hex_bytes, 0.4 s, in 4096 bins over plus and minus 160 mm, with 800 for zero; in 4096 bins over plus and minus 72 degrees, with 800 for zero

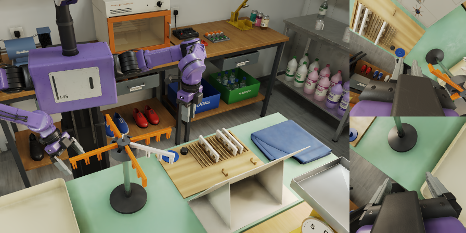R -362 876 848, 53 83 -17, -32 1 -95, 94. L 75 684 920, 0 100 0, -61 0 -79, 24. Base. Camera 1006, 2 60 80, 100 -3 0

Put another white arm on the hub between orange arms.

80080080080080080000072B3C2B987F97FA92ABEF800800800
